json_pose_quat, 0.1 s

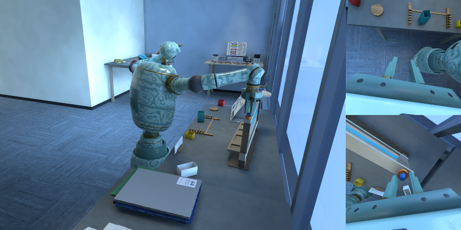R 276 -711 335, 0 0 -100, -12 -99 0, 32. L 346 336 310, 25 -39 -89, -83 -55 1, 32. Base. Camera -610 -1559 744, 43 83 -35, 89 -45 2
{"right": {"position": [0.276, -0.711, 0.335], "rotation": [0.000, -0.998, 0.060, 0.000], "gripper": 0.032}, "left": {"position": [0.346, 0.336, 0.310], "rotation": [0.116, 0.856, -0.459, 0.210], "gripper": 0.032}, "base": [0.000, 0.000, 0.000]}

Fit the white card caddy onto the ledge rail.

{"right": {"position": [0.277, -0.711, 0.348]}, "left": {"position": [0.346, 0.336, 0.309]}}
